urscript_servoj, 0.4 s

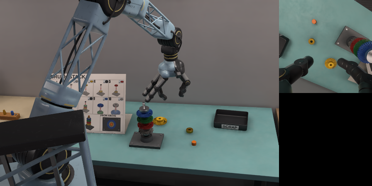R joints 54 34 8 94 -6 51 -135, 532 -528 229, 1 -1 -100, -2 100 -1, 55, tips 0 -40 176, 30 124 157, 0 38 178, -30 124 158. Torso joints 552. Camera -808 -191 975, 88 -12 -47, -18 -98 -8
servoj([0.9363, 0.6017, 0.1347, 1.6487, -0.1038, 0.8821, -2.3536])
rq_move(162)
set_thumb([0.000, -0.040, 0.176])
set_index([0.030, 0.124, 0.157])
set_middle([0.000, 0.038, 0.178])
set_ring([-0.030, 0.124, 0.158])
set_torso([0.552])

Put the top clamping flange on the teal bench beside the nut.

servoj([0.8729, 0.4545, 0.1571, 1.8243, -0.0950, 0.8637, -2.2641])
set_thumb([0.000, -0.041, 0.176])
set_middle([0.000, 0.039, 0.178])
set_ring([-0.030, 0.126, 0.156])
